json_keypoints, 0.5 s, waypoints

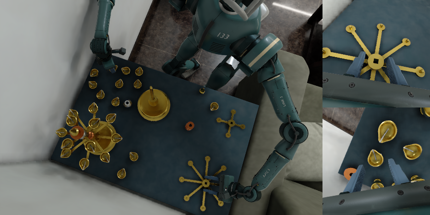R 496 -266 72, 0 -1 -100, 32 95 -1, 54. L 538 481 28, 49 -58 -65, -77 -64 -1, 49. Base. Camera 596 225 1120, -13 -15 -98, -74 68 0
{"right": {"points": [496.5, -264.6, 191.9, 484.4, -300.5, 72.2, 508.3, -230.5, 71.6]}, "left": {"points": [479.4, 551.3, 105.2, 511.9, 459.5, 27.3, 564.7, 503.3, 27.8]}, "base": [0.0, 0.0, 0.000]}

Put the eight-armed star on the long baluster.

{"right": {"points": [497.1, -264.8, 191.9, 484.6, -300.9, 72.3, 508.0, -230.7, 71.5]}, "left": {"points": [480.9, 550.6, 100.0, 528.2, 471.3, 22.0, 550.4, 489.4, 22.3]}, "base": [-0.2, -0.1, 0.000]}
